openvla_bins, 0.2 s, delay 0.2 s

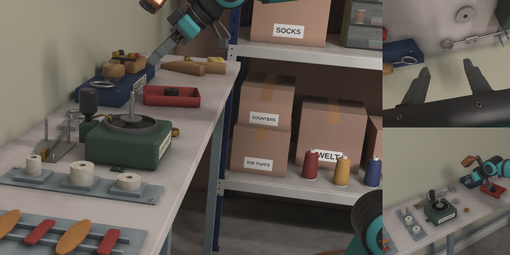R -80 -162 1332, -73 63 26, -8 30 -95, 56. Camera 414, 7 -95 -30

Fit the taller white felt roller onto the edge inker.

121 137 91 129 115 125 129
